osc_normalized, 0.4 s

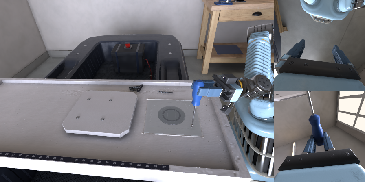R 449 -642 964, 33 -92 19, 94 33 0, 29. L 311 -32 962, 0 0 -100, 0 100 0, 94. Camera 925 -758 1298, -80 -14 -59, -13 99 -7

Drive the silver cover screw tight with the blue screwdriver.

[0.001, -0.003, -0.001, 0.007, 0.001, 0.512, 1.00, 0.000, 0.000, 0.000, 0.000, 0.000, 0.000, -1.00]
